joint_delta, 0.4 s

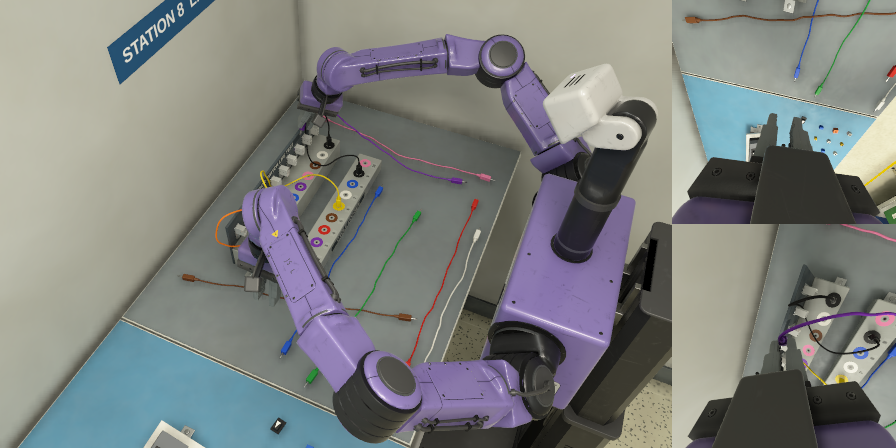R joints 127 31 49 73 -51 -73 115, 689 -255 197, 45 -6 -89, -79 -49 -37, 11. L joints 137 42 57 94 -28 -111 -11, 519 238 232, 7 11 -99, -100 -2 -7, 21. Torso joints 699. Base. Camera 149 740 1149, 27 -59 -76, -91 -42 0

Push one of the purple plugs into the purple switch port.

R510437496567428473479489 L499501500502497502500500 T501 B500500500
